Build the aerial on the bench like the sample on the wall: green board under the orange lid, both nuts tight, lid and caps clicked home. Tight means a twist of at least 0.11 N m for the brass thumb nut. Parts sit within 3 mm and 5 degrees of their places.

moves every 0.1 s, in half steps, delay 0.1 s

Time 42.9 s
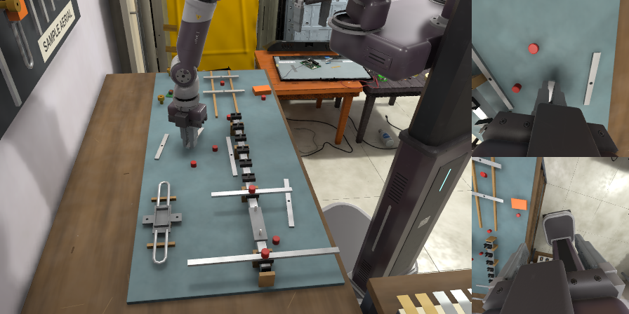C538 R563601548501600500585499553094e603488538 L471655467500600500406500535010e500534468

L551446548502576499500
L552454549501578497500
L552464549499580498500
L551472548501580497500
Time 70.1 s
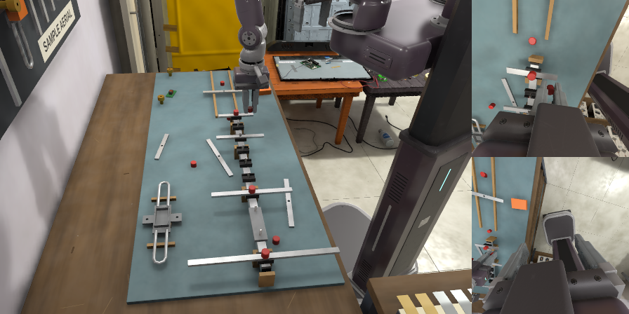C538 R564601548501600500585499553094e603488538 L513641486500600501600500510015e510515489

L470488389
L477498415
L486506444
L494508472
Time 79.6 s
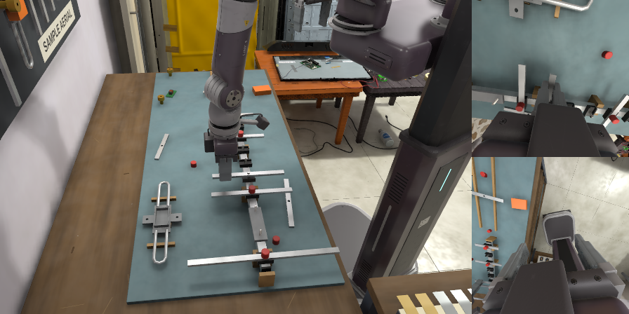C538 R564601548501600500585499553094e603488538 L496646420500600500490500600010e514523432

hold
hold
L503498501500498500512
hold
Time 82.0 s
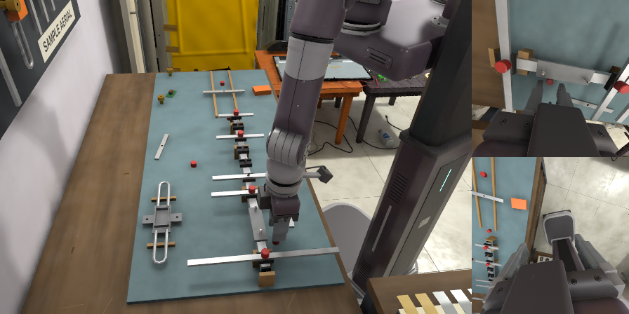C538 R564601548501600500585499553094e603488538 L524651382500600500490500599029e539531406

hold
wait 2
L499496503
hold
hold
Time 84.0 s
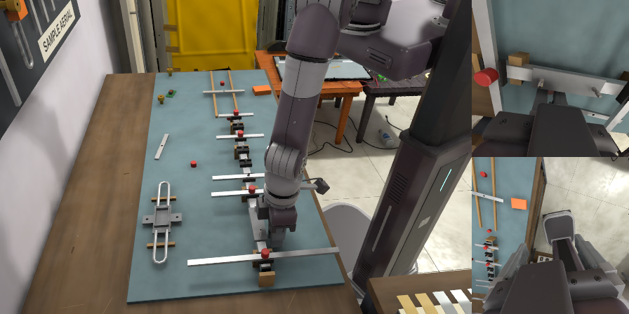C538 R564601548501600500585499553094e603488538 L524659382500600500491500600014e538538405

L500454504
L496436514
L492432527
L482438555502500499500
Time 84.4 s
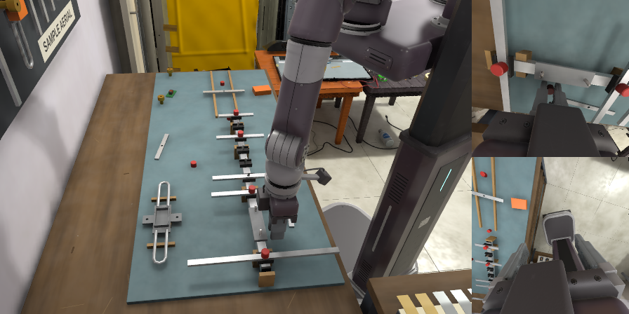C538 R564601548501600500585499553094e603488538 L524651382500600499490501600014e538530407

L472450583
L466464605
L461476612
L462486614
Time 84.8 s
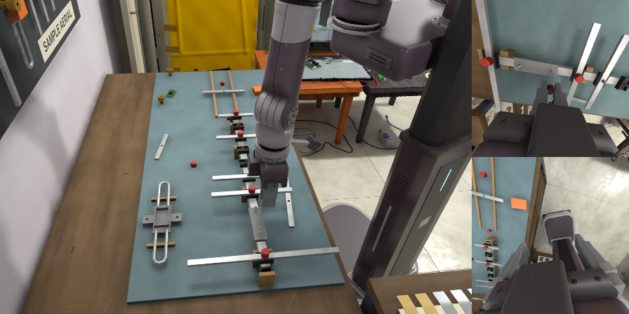C538 R564601548501600500585499553094e603488538 L519641397500600499490501600014e533518416

L467494607
L474504582
L482510555
L493510529
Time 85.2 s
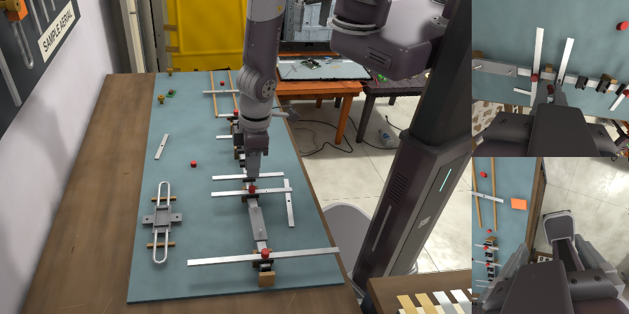C538 R564601548501600500585499553094e603488538 L511639418500600499490501600014e523514428

hold
L501500502
hold
hold
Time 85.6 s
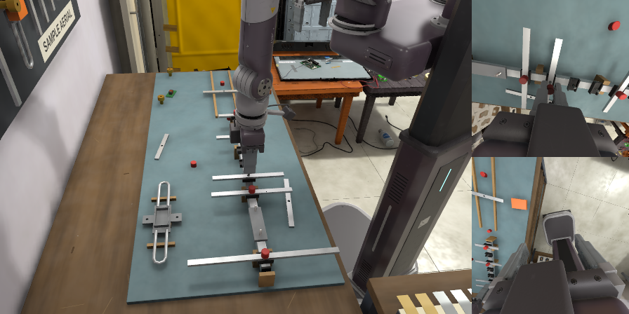C538 R564601548501600500585499553094e603488538 L510641422500600500490500600014e521516430

hold
L500506500
L500512500
L500514500
L502514499
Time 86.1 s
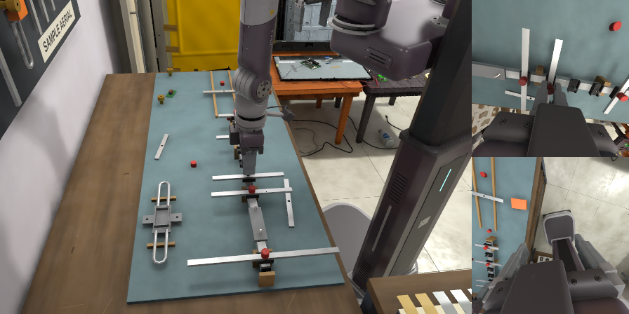C538 R564601548501600500585499553094e603488538 L510642422500600500490500600014e521517429

L502512499
L503512501
L501510502
L501510502
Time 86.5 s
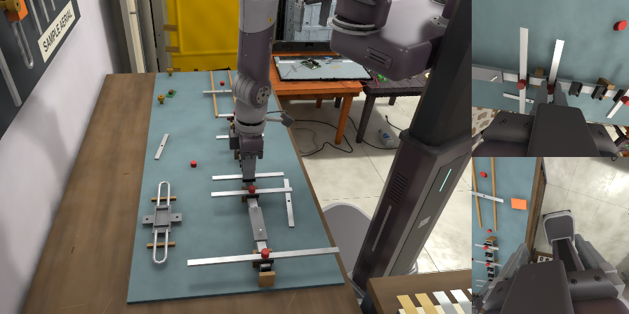C538 R564601548501600500585499553094e603488538 L510645421500600500490500600014e520520429

hold
hold
hold
L501504502500500500513
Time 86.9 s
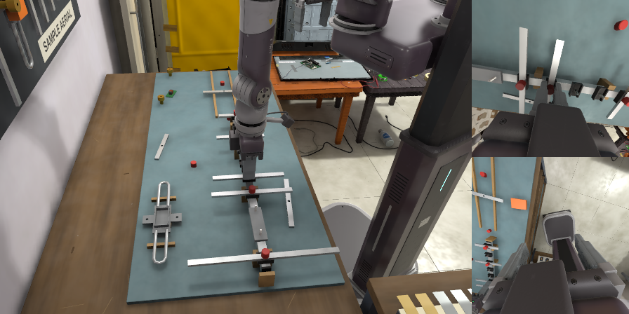C538 R564601548501600500585499553094e603488538 L510646421500600500490500600014e520520429

L501500502
L500496500
L502490499
L501474502
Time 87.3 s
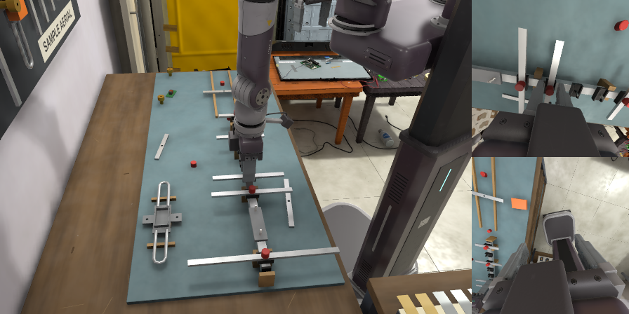C538 R563601548501600500585499553094e603488538 L509646421500600500491500600027e520520429

L497458504500498500500
L482462512500490500500
L465480523500478500500
L437498539500458500500
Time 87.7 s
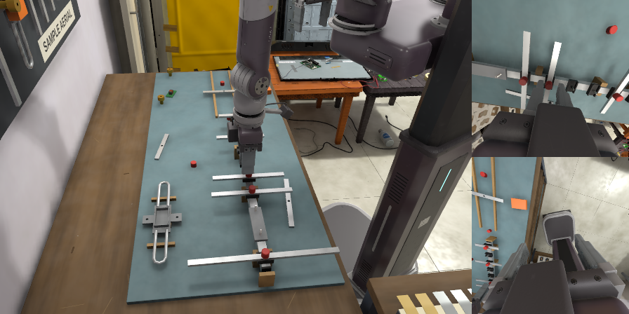C538 R564601548501600500585499553094e603488538 L508640422500600500488500599027e520515431

L417510552499442498500
L403516559500432500500
L398518564500428500500
L396518565501426502500
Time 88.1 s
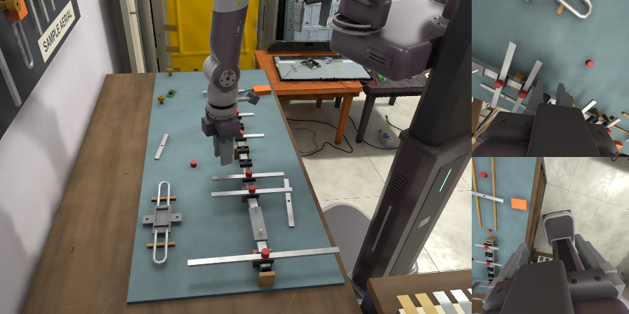C538 R564601548501600500585499553094e603488538 L492641432501600499452501588027e511518442

L398518564499426503500
L397518562499426503500
L397518562501426502500
L397520562501430502500
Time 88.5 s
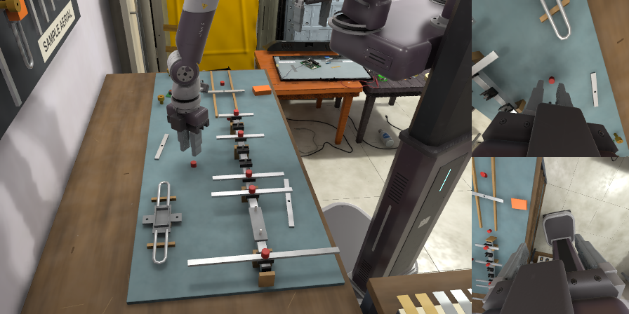C538 R564601548501600500585499553094e603487538 L470645446501600499414502551027e502527454

L406520558501440502500
L427520546500462504500
L453520530500484504500
L478514514
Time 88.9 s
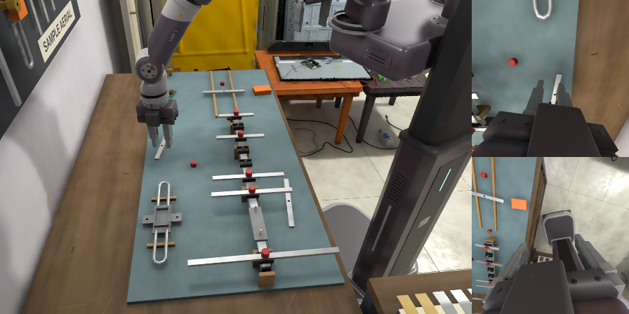C538 R563601548501600500585499553094e603487538 L451649458502600499401502512027e497540463

L493506504
hold
hold
hold
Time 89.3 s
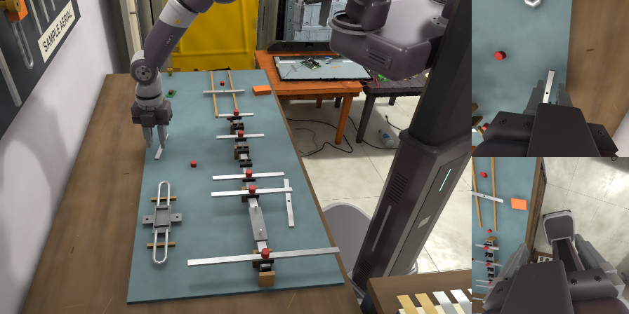C538 R564601548501600500585499553094e603487538 L448652460500600500401500511027e496544464

hold
hold
L504498498
L505498497
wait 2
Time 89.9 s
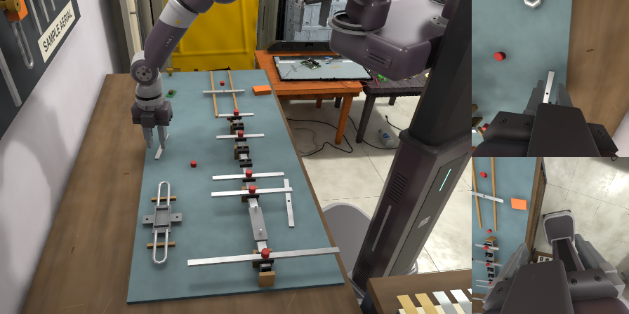C538 R564601548501600500585499553094e603487538 L448652459500600500401500511027e496544464

hold
L504512500
L506526499
L506532499
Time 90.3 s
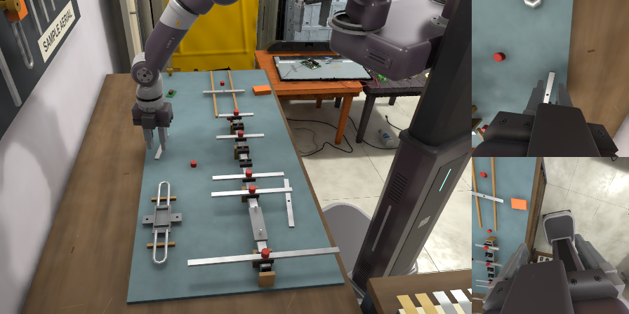C538 R564601548501600500585499553094e603487538 L449654459500600500401500511027e496545464

L502524499
L502516499
L502510499
hold
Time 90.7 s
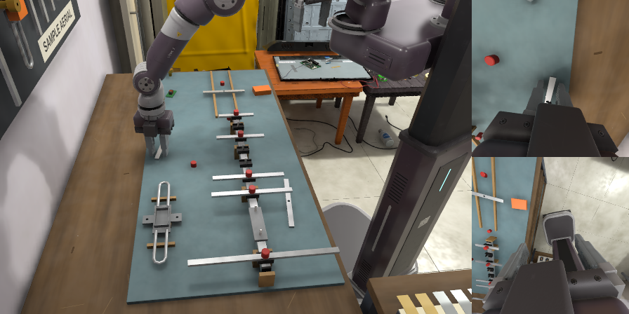C538 R564601548501600500585499553094e603487538 L449659459500600500401500511027e496551464

L504500500500500500472
hold
hold
L502498499
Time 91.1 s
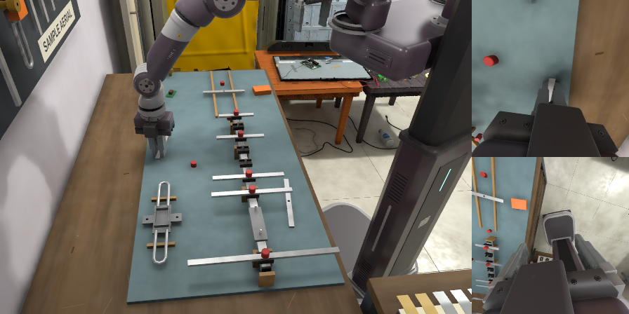C538 R564601548501600500585499553094e603487538 L449659459500600500401500511010e496552464

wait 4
L504492500
L508476502
L517460507500506500500
L540452515502530499500
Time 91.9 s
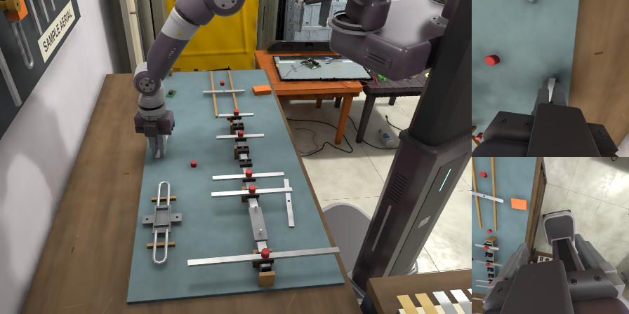C538 R563601548501600500585499553094e603488538 L449658459500600500401500511010e496550464

L565454524502556499500
L579458528502572499500
L583462528501576497500
L584464530501578497500
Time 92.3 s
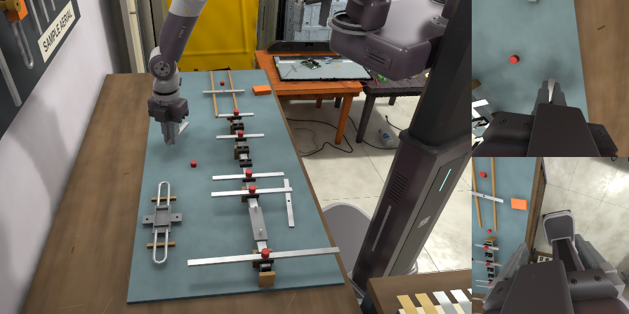C538 R564601548501600500585499553094e603488538 L460649464499600500410499543010e498533466

Re501500497 L582466530501576497500e512440518
L582470530501578497500
L582474530501578497500
L582480530502576499500
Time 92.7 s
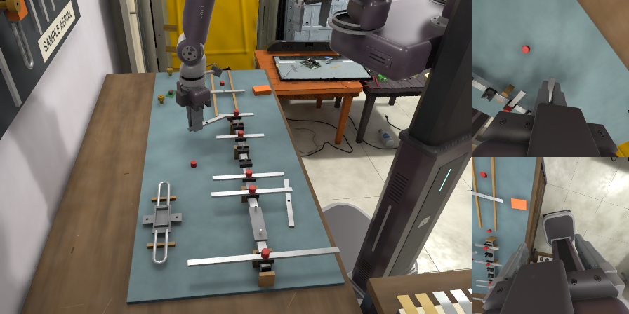C538 R564601548501600500585499553094e603488538 L477643470500600500446500584010e502520470

L581486529502568499500
L571498526500544500500
L553506519499518498500
L530508509
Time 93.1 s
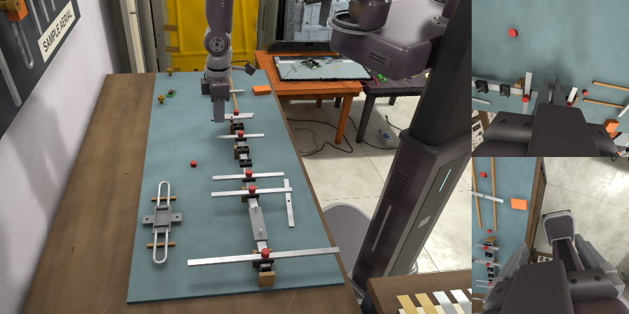C538 R564601548501600500585499553094e603488538 L492640476499600500489500599010e505515475

L513504502
hold
hold
hold
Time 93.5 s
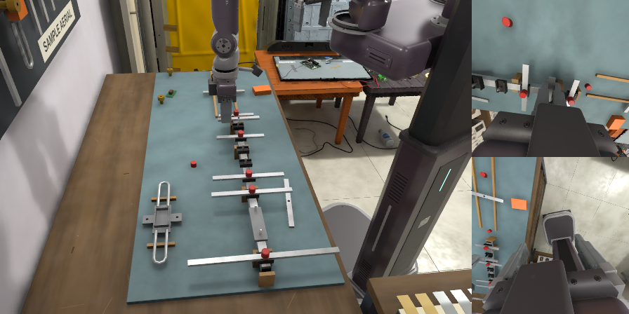C538 R564601548501600500585499553094e603488538 L496642477501600500490500600010e506516476

L503504501
L503512501
L503516501
L502514499
L502514499
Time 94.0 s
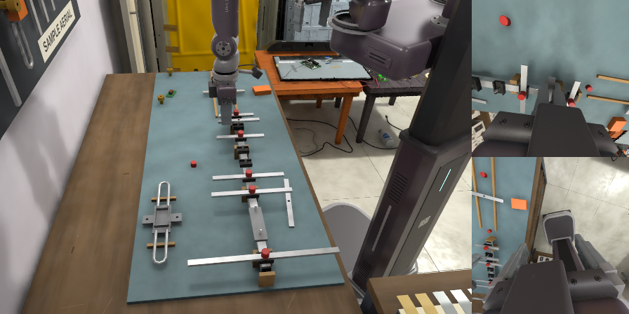C538 R564601548501600500585499553094e603488538 L496644477501600500490500600010e505518476

L502514499
L504512500
L502510499
hold
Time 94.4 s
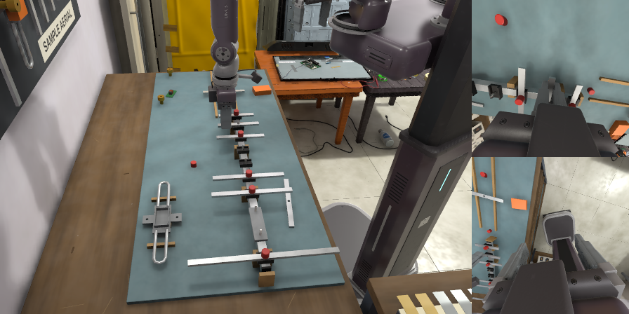C538 R564601548501600500585499553094e603488538 L496647477501600500490500600010e505521476

hold
hold
hold
L502500499501498502512
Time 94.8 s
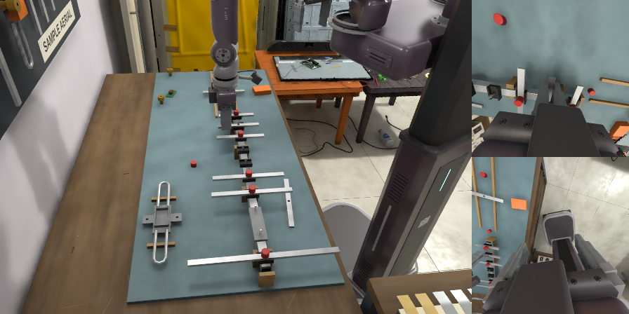C538 R564601548501600500585499553094e603488538 L496648477501600500490500600010e505522476

L502498499
Re500498500 L502498499500500500500e509500500
L503492501
L504474503
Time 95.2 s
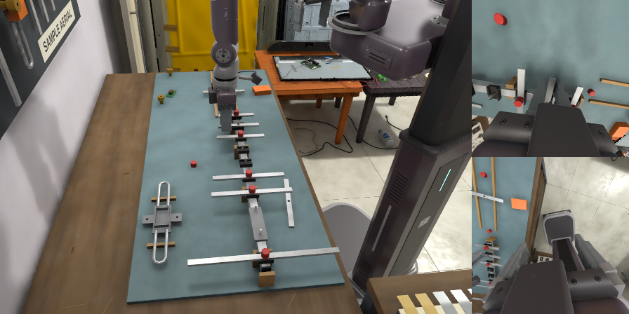C538 R563601548501600500585499553094e603488538 L496648477500600500490500599022e505522476

L503458505500500500507
L501462522500502500500
L500478543500504500500
L498496576500506500500
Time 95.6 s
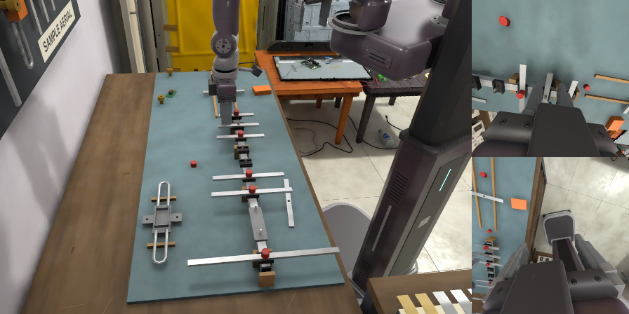C538 R564601548501600500585499553094e603488538 L496642479500600500490500600029e508516478

L496506602500510500500
L496510618500512500500
L495510625501512502500
L496512627501512502500
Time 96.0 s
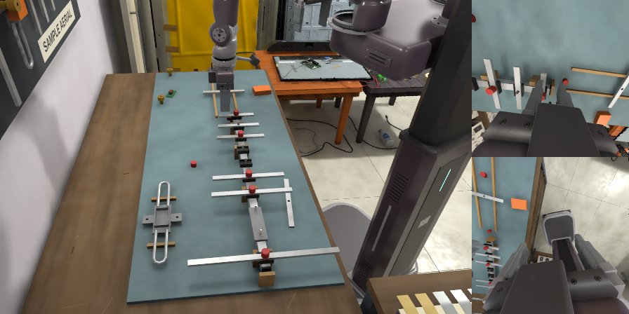C538 R564601548501600500585499553094e603488538 L495643499501600499497501600029e509518494

L497512629502512499500
L496512627502512499500
L496512627503512501500
L497514629503512501500
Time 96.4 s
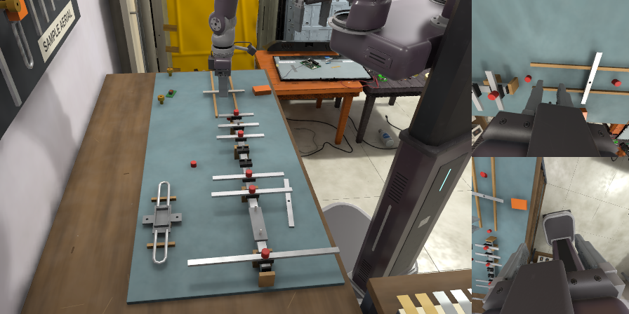C538 R564601548501600500585499553094e603488537 L494645525501600499505501600029e514523512

L496512627503512501500
L495512625503512501500
L496512618503510501500
L498516592503506501500
